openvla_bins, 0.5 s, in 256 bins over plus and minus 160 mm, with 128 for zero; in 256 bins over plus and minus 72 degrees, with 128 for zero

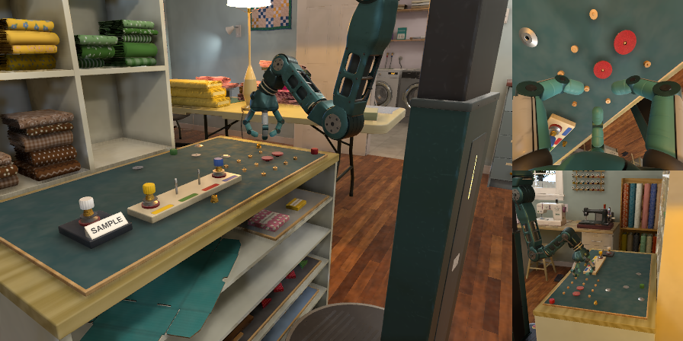R 27 -108 1180, 1 95 31, 88 14 -45, 45, tips 0 -31 137, 27 15 137, -27 15 137. Base. Camera 1145, -1 -95 -32

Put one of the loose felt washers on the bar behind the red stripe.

135 173 151 128 132 130 78 128 128 128 128 128 128 128 128 128 128 128 128
